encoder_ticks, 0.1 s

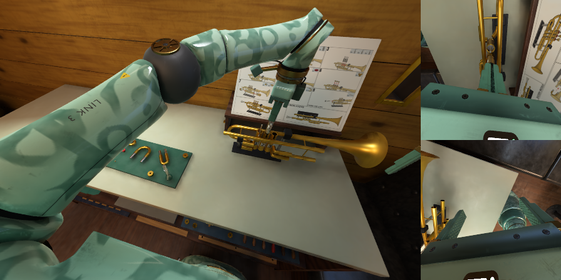R joints 90 79 -66 125 -130 133 -122, 361 -360 240, -1 0 -100, -87 -50 1, 110. L joints 107 -13 -94 41 -116 114 -88, 546 -78 232, -1 0 -100, 97 -26 -1, 3. Torso joints 329. Base. Head 15 48. Camera 146 20 523, 65 17 -74, 26 -97 0
3075,2946,1300,3471,571,3566,659,110,3271,1895,974,2518,731,3346,1047,3,329,0,0,2048,2218,2595

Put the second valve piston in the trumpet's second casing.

3075,2946,1300,3471,571,3567,659,110,3265,1899,974,2527,729,3339,1055,0,329,0,0,2048,2216,2595
